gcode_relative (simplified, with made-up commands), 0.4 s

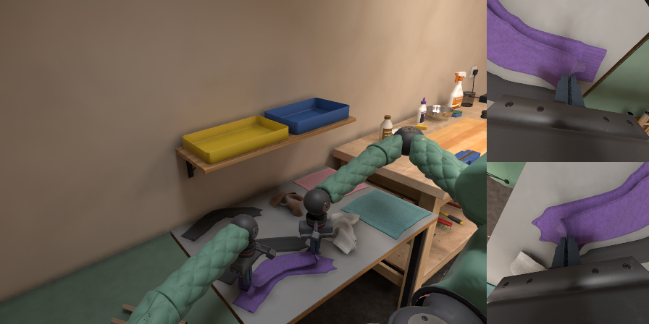R 566 -8 55, 0 0 -100, 57 82 0, 3. L 607 264 55, 0 0 -100, -37 93 0, 4. Camera -49 678 856, 75 -50 -43, -57 -82 -6

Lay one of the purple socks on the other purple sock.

T1 G91 G1 X-4.7 Y0.1 Z-4.3 A0.0 B0.0 C0.0 S3.3
T2 G91 G1 X-4.3 Y-0.3 Z-3.9 A0.0 B0.0 C0.0 S0.0
